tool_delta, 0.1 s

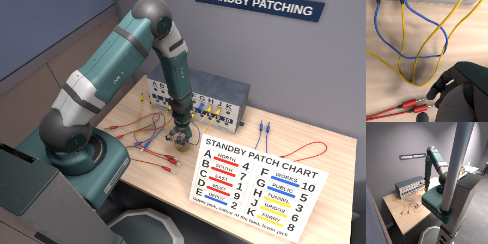R -82 859 620, -64 75 -19, 73 66 14, 14, tips 17 27 106, 17 67 108, 6 44 74. Base. Camera 963, -3 76 65, 100 5 0

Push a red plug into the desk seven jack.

R496497512506516530501t500499500i500500499m500500501
